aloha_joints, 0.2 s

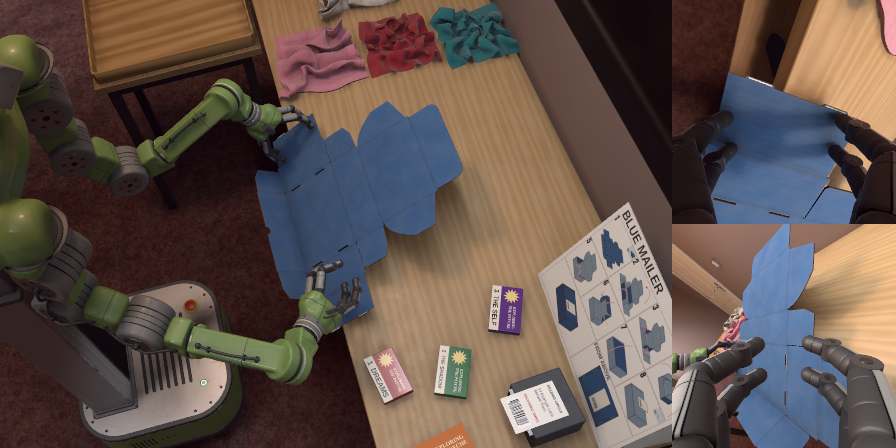R joints 31 -16 73 40 104 -103 82, 590 -230 898, 59 75 -30, 46 -62 -63, 36, tips 18 -26 146, 18 26 147, -18 26 146, -18 -26 146. L joints 9 -2 18 103 38 -105 -135, 571 251 783, 54 0 -84, 79 33 51, 100, tips 18 58 147, 18 -58 147, -18 -58 147, -18 57 146. Torso joints 613. Base. Camera 529 -974 2398, 5 50 -86, 97 -25 -9
[0.154, -0.033, 0.310, 1.797, 0.660, -1.824, -2.363, 0.80, 0.018, 0.058, 0.147, 0.018, -0.058, 0.147, -0.018, -0.058, 0.147, -0.018, 0.057, 0.146, 0.545, -0.274, 1.267, 0.692, 1.807, -1.794, 1.434, 0.29, 0.018, -0.026, 0.146, 0.018, 0.026, 0.147, -0.018, 0.026, 0.146, -0.018, -0.026, 0.146, 0.613, 0.000, 0.000, 0.000]

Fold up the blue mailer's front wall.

[0.161, -0.084, 0.272, 1.847, 0.600, -1.655, -2.441, 0.79, 0.018, 0.059, 0.147, 0.018, -0.058, 0.147, -0.018, -0.057, 0.147, -0.018, 0.057, 0.147, 0.505, -0.226, 1.266, 0.638, 1.735, -1.669, 1.589, 0.29, 0.018, -0.027, 0.147, 0.018, 0.025, 0.147, -0.018, 0.026, 0.146, -0.018, -0.027, 0.146, 0.612, 0.000, 0.000, 0.000]
